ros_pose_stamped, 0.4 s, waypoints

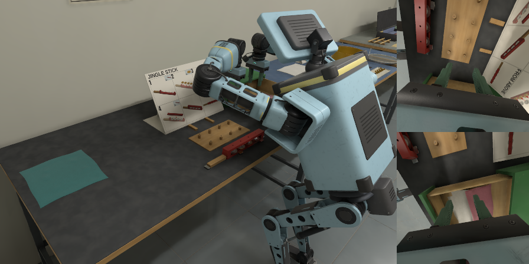R 468 -102 201, 1 1 -100, 100 -3 1, 48. L 473 87 204, 1 0 -100, 100 -2 1, 48. Base. Camera -327 1149 749, 59 -63 -51, -71 -70 3
right_pose: {position: {x: 0.4685, y: -0.1020, z: 0.2010}, orientation: {x: -0.717, y: -0.697, z: -0.005, w: 0.001}}
right_gripper: {position: 0.0482}
left_pose: {position: {x: 0.4731, y: 0.0867, z: 0.2043}, orientation: {x: 0.714, y: 0.700, z: 0.002, w: 0.003}}
left_gripper: {position: 0.0483}
base: {forward: 0.0000, left: 0.0000, turn_left: 0.000}

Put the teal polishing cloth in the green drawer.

right_pose: {position: {x: 0.4686, y: -0.1016, z: 0.2008}, orientation: {x: -0.717, y: -0.697, z: -0.005, w: 0.001}}
left_pose: {position: {x: 0.4731, y: 0.0874, z: 0.2042}, orientation: {x: 0.714, y: 0.700, z: 0.002, w: 0.004}}
base: {forward: 0.0115, left: 0.0377, turn_left: 0.018}
